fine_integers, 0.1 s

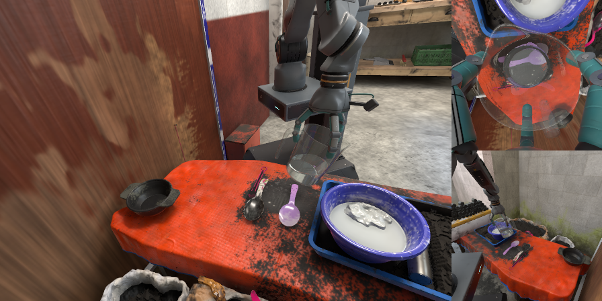R 244 500 696, 14 10 -98, 97 20 16, 112, tips 0 -61 147, 56 33 147, -57 34 148. Camera 593 921 1024, -16 -83 -54, -96 26 -12
24433,50000,69634,19425,23889,2556,11244,0,-6149,14725,5632,3295,14698,-5663,3376,14768

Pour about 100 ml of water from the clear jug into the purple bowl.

27296,56098,68380,17223,22945,3260,9726,0,-3817,14640,1875,956,14305,-1590,1559,14363
